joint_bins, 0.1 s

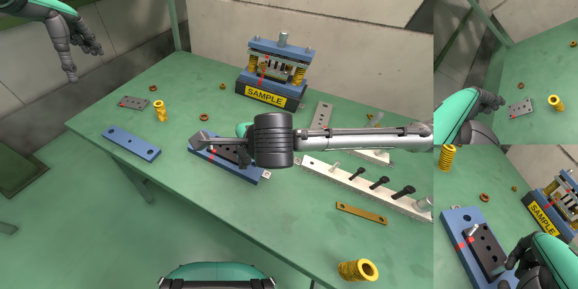R joints 85 44 -90 136 39 -92 92, 398 -62 79, 1 0 -100, 100 -2 1, 7, tips 18 31 106, 18 62 107, 7 44 74, -10 40 66, -22 39 60. L joints 100 71 -71 112 -105 81 -139, 518 282 261, -1 0 -100, -100 0 1, 96, tips 15 12 123, 21 -106 124, 4 -106 125, -13 -107 122, -28 -104 102. Torso joints 235. Base. Head 0 44. Camera 139 0 459, 62 0 -79, 0 -100 0

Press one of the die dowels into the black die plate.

127 128 127 127 126 129 128 20 128 128 128 128 128 128 128 128 128 128 128 128 128 128 128 128 128 128 128 128 128 128 255 128 128 128 128 128 128 128 128 128 128 128 128 128 128 128 128 128 128 128 128 128
